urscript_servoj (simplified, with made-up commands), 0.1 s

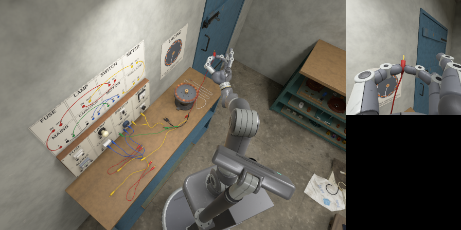R joints 6 10 -25 128 -1 -83 136, 667 -221 1471, 95 -9 30, -9 -100 0, 4, tips 0 -16 160, 30 93 177, 0 12 161, -30 93 177. Torso joints 885. Base. Camera -119 443 2381, 47 -26 -85, -38 -92 7
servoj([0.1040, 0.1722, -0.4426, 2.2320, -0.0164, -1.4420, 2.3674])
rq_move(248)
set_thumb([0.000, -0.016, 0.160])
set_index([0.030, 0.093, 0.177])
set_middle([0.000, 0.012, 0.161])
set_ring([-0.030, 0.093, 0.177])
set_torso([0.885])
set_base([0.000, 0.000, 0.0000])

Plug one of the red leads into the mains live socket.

servoj([0.1097, 0.1775, -0.4425, 2.2306, -0.0227, -1.4628, 2.3801])
rq_move(255)
set_thumb([0.000, -0.006, 0.154])
set_index([0.030, 0.094, 0.177])
set_middle([0.000, -0.001, 0.154])
set_ring([-0.030, 0.094, 0.177])
set_base([0.000, 0.000, -0.0004])
